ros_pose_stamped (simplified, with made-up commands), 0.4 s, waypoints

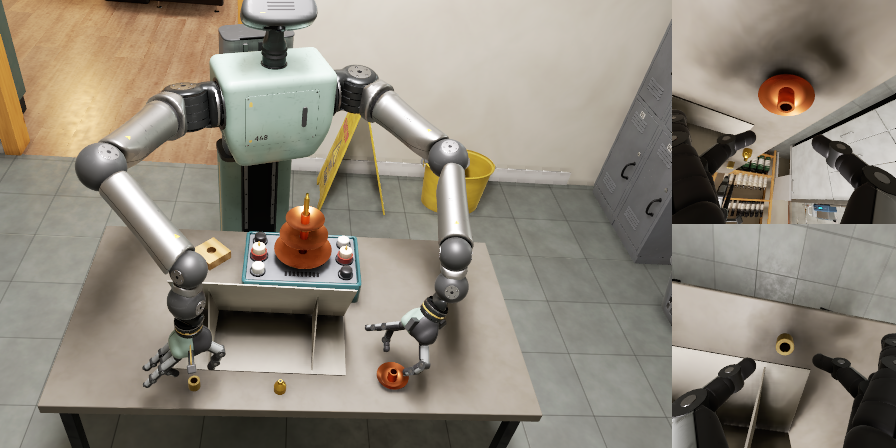R 579 -341 72, 0 0 -100, -8 -100 0, 62, tips 0 -41 139, 23 102 129, 0 39 141, -23 100 131. L 702 119 76, 9 -50 -86, 98 18 0, 61, tips 0 40 137, 23 -102 129, 0 -38 139, -23 -102 130. Base. Camera 1428 -445 1245, -68 34 -65, 37 93 9
right_pose: {position: {x: 0.5793, y: -0.3414, z: 0.0717}, orientation: {x: -0.999, y: 0.040, z: -0.002, w: 0.001}}
right_gripper: {position: 0.0624}
right_thumb: {thumb_x: 0.0000, thumb_y: -0.0407, thumb_z: 0.1389}
right_index: {index_x: 0.0230, index_y: 0.1020, index_z: 0.1294}
right_middle: {middle_x: 0.0000, middle_y: 0.0394, middle_z: 0.1406}
right_ring: {ring_x: -0.0230, ring_y: 0.1003, ring_z: 0.1312}
left_pose: {position: {x: 0.7016, y: 0.1189, z: 0.0763}, orientation: {x: 0.616, y: 0.743, z: -0.168, w: 0.200}}
left_gripper: {position: 0.0607}
left_thumb: {thumb_x: 0.0000, thumb_y: 0.0400, thumb_z: 0.1366}
left_index: {index_x: 0.0230, index_y: -0.1023, index_z: 0.1293}
left_middle: {middle_x: 0.0000, middle_y: -0.0384, middle_z: 0.1387}
left_ring: {ring_x: -0.0230, ring_y: -0.1019, ring_z: 0.1299}
base: {forward: 0.0000, left: 0.0000, turn_left: 0.000}

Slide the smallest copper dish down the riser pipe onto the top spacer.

right_pose: {position: {x: 0.5776, y: -0.3430, z: 0.0386}, orientation: {x: -0.999, y: 0.040, z: -0.002, w: 0.001}}
right_gripper: {position: 0.0447}
right_thumb: {thumb_x: 0.0000, thumb_y: -0.0310, thumb_z: 0.1291}
right_index: {index_x: 0.0230, index_y: 0.1021, index_z: 0.1293}
right_middle: {middle_x: 0.0000, middle_y: 0.0294, middle_z: 0.1305}
right_ring: {ring_x: -0.0230, ring_y: 0.1023, ring_z: 0.1292}
left_pose: {position: {x: 0.7016, y: 0.1190, z: 0.0763}, orientation: {x: 0.616, y: 0.743, z: -0.168, w: 0.200}}
left_thumb: {thumb_x: 0.0000, thumb_y: 0.0402, thumb_z: 0.1365}
left_index: {index_x: 0.0230, index_y: -0.1023, index_z: 0.1295}
left_middle: {middle_x: 0.0000, middle_y: -0.0383, middle_z: 0.1388}
left_ring: {ring_x: -0.0230, ring_y: -0.1025, ring_z: 0.1296}
base: {forward: -0.0001, left: 0.0001, turn_left: 0.000}
